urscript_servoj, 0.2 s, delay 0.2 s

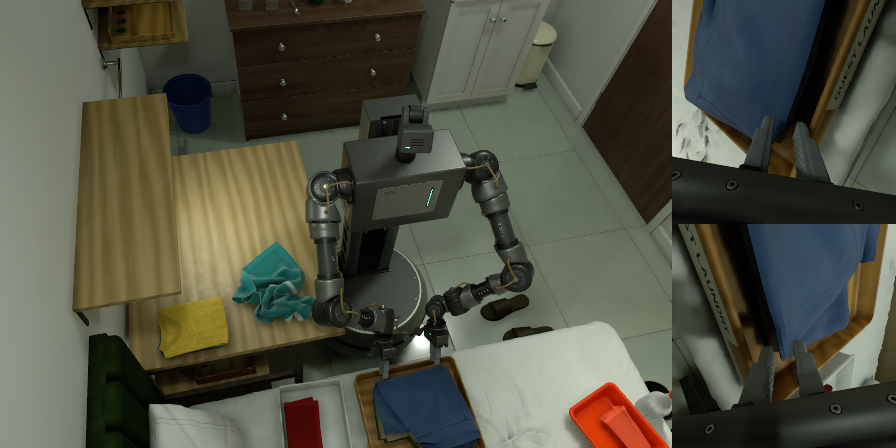R joints 60 9 -124 86 -39 -69 -115, 497 -106 537, 66 -9 -74, 75 9 66, 22. L joints 58 17 -128 92 1 -65 40, 485 94 535, 66 -10 -74, -75 -8 -66, 22. Torso joints 626. Base. Camera 1074 -505 2429, -54 16 -82, 21 98 5
servoj([1.0447, 0.1499, -2.1559, 1.5021, -0.6889, -1.2021, -2.0009]) # right
rq_move(204) # right
servoj([1.0050, 0.2902, -2.2273, 1.6039, 0.0202, -1.1291, 0.6935]) # left
rq_move(204) # left
set_torso([0.626])
set_base([0.000, 0.000, 0.0000])

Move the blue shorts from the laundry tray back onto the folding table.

servoj([0.8839, 0.2782, -1.7713, 1.7148, -1.0423, -1.4385, -2.0070]) # right
servoj([1.0321, 0.3470, -2.1790, 1.8326, -0.0270, -1.2966, 0.6823]) # left
set_torso([0.625])
set_base([0.000, 0.000, 0.0003])
